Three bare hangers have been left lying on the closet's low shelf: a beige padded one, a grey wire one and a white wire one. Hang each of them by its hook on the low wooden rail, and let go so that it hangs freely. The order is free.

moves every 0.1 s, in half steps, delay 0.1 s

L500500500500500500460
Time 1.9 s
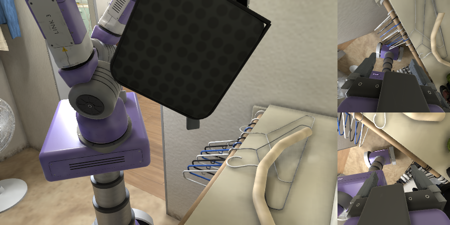C527 R507576391500600500520500402094e440486383 L551560469500600500520500402094e481497496

R494492502 L501504490498500498460
R487480509 L502512474492502497460
R473464516 L502524450486502495460
R462448523 L503532428480502495460
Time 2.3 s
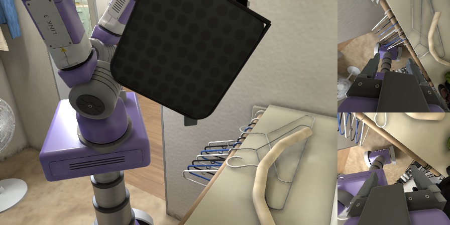C527 R505574393500600500520500402094e437486383 L551561465502600496520496402067e481496495

R452434524 L501540406475502494468
R443428520 L500546392469500490500
R437426511 L495548380465496491500
R434426503 L491546378465492493500
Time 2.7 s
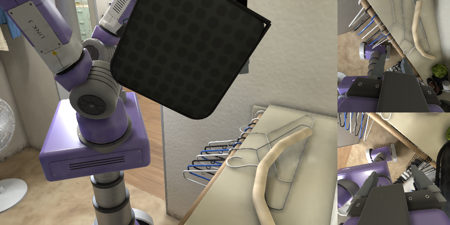C527 R494560397500600500520500402094e423490385 L551570445506597477519476405037e482498494

R432426497 L487546379465486493500
R431428493 L485546381463482493500
R433432493 L482550387463474493500
R439438494 L478556395463464493500
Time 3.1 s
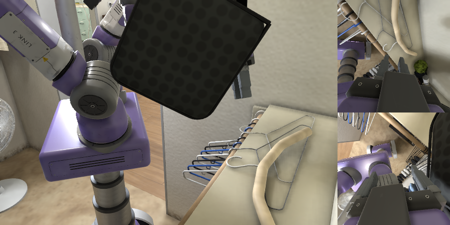C527 R480544397500600500520500402094e408498386 L548580420515588454527452417028e485500490

R452450496 L476560416469456492500
R466464497 L474566444475450494500
R480478497 L474570478485448493500
L475570510495446492500
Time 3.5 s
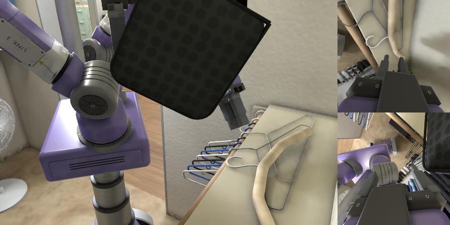C527 R470535396500600500520500402094e401502387 L542594404535576446548436440028e485501481

L480554526501454492500
L484538529503468492500
L492522523504482496500
hold
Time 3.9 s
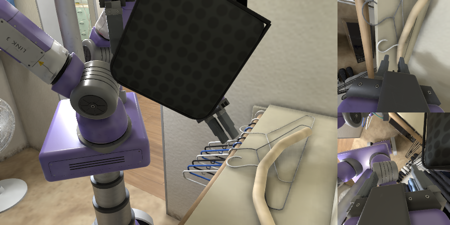C527 R470534396500600500520500402094e401503387 L538604409553574459559433456028e478500466

L500502502502498500500
hold
hold
L502500500
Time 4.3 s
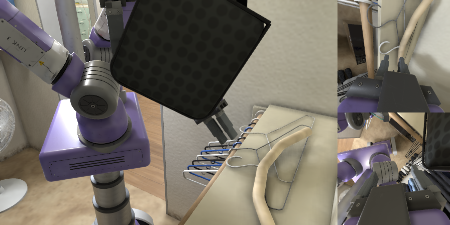C527 R470534396500600500520500402094e401503387 L538605410554574461560433456028e477500464

L510510495
L519524491500498500500
L527538482500496500500
L532544478500496500500
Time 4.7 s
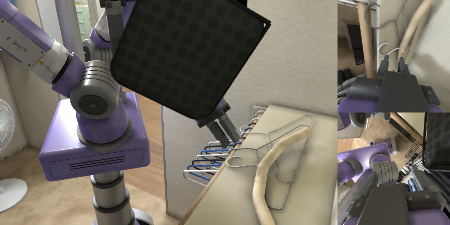C527 R470534396500600500520500402094e401503387 L541608408554574461561433457028e479502462

L529540482500496500500
L521532488
L512528493
L502524498
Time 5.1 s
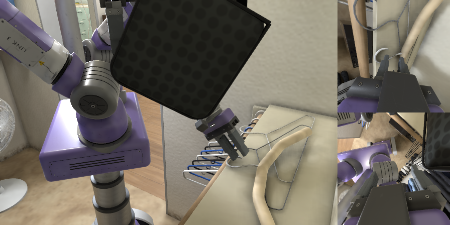C527 R470534396500600500520500402094e401503387 L546616405555575463562433458028e484510457

L489514509
L475504518
L467502520
L469502518
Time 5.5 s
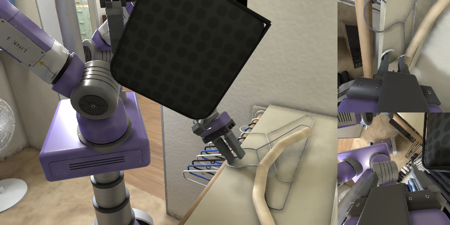C527 R470534396500600500520500402094e401503387 L543619407555574462562433458028e486511457

L479488514
L487472509498500498500
L473476518495500492500
L452492534493502488500
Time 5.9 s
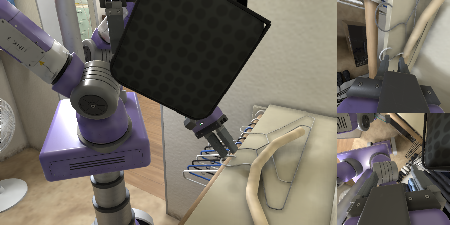C527 R470534396500600500520500402094e401503387 L539615410556573462561432459028e484507460

L450500534493502488500
L464500525493502490500
L481502511
R500500498 L492502503
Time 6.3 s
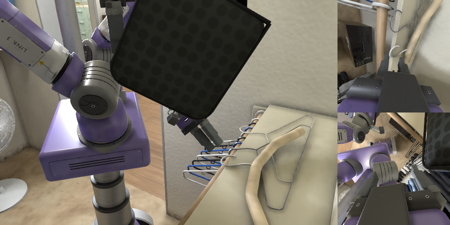C527 R470534396500600500520500402094e401503387 L530615416561567457555426462028e485505465

hold
hold
L504508500493500492500e511516489
L506514498487502481500e529538484
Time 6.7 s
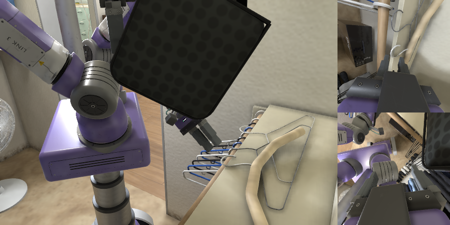C527 R470534396500600500520500402094e401503387 L529615416561566457554425462028e485506465

L508522497480502469500
L508524495473502462500
L510526493471502458500
L511520491469502456500
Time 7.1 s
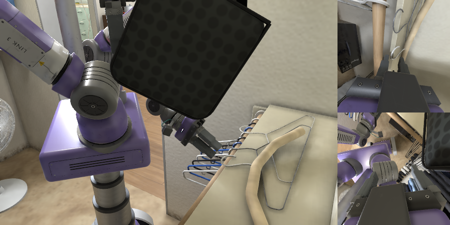C527 R470534396500600500520500402094e401503387 L531620415573543447535410475028e494518460

L515512489471502458500
L517504489473500462500
L515500489478500470500
L511498491484500477472
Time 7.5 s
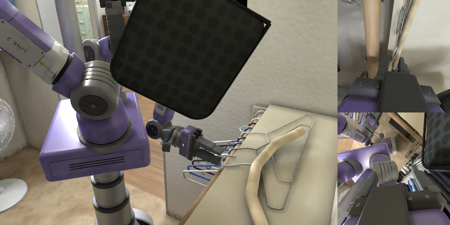C527 R470534396500600500520500402094e401503387 L534622413580509441508400494028e502542453

L508492495491500489500e499522490
L502488498498500496500
L500484500
L500486500
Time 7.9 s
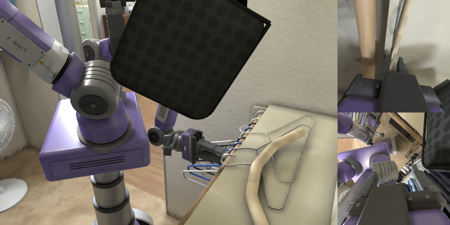C527 R470534396500600500520500402094e401502387 L535621412580500441500400500015e503548451

L500488500
L500494500
L500496500
hold
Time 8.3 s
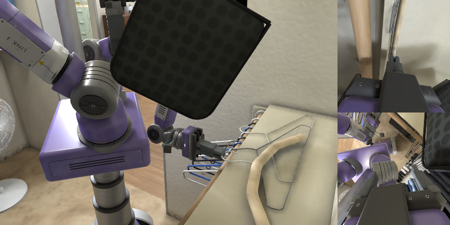C527 R470534396500600500520500402094e401503387 L535619412581500441500400500004e503545452

hold
hold
L500482504500502500500
L503462510502506500500
L505446520508516501500
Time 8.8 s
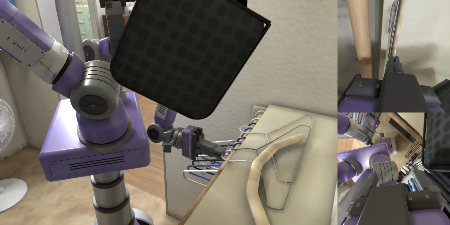C527 R470534396500600500520500402094e401503387 L535617412580500440500400500004e502544453

L508436531512524501500e481408536
L512430547518536503500e472394552
L513434561524546504500e467390571
L515442571529550506500e464402579
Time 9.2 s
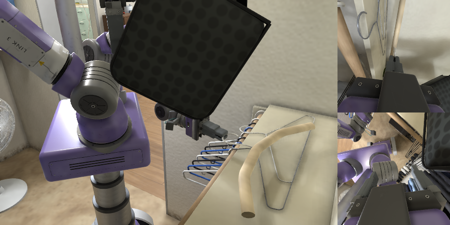C527 R470534396500600500520500402094e401503387 L537604418568507427501400491004e499525461

L515448573531550506500e461420573
L513454571530550504500e464440561
L509458572532550504500e471458548
L507462574534550503500e478470534
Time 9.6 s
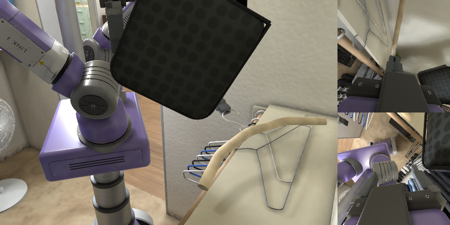C527 R470534396500600500520500402094e401503387 L540593434538527411497405470004e491508476

L504464578536548503500e486482521
L498464578538546501500e489488511
L490464581540546501500e490490505
L478462586542542497500e482484501
